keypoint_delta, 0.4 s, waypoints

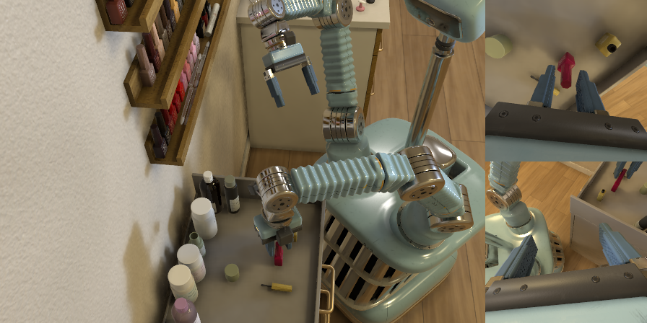R 81 877 914, 31 67 -68, -86 -12 -50, 94. L 16 1026 573, 0 100 0, 93 0 37, 34. Camera 1101, -5 78 63, 100 7 0

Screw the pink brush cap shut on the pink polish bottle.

R500500500500500500500500500 L500501500469501530531501469
